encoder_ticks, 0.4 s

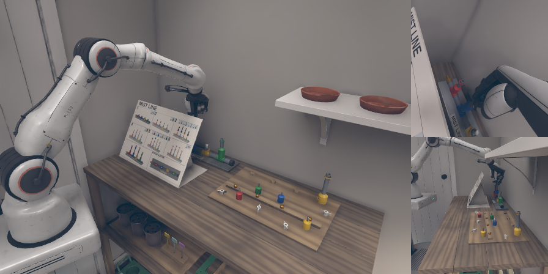R joints -15 36 75 22 48 -71, 746 290 174, 3 2 -100, 61 79 3, 4, tips 21 53 176, 34 78 178, 9 80 178, -14 61 80, -31 59 72. Torso joints 488. Base. Camera 110 -727 639, 52 74 -41, 82 -57 2
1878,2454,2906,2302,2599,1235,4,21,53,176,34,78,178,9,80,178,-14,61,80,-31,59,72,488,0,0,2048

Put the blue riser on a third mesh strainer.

1878,2465,2920,2326,2575,1219,0,22,67,172,32,71,176,8,73,175,-14,61,79,-30,59,72,488,0,0,2048
